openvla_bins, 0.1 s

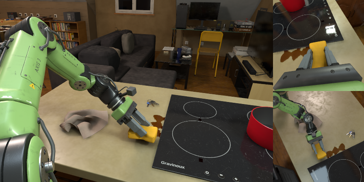R 26 135 683, 71 70 10, -28 42 -86, 42. Camera 478, 1 -90 -44

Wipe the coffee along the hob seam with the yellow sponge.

128 128 128 128 128 128 108
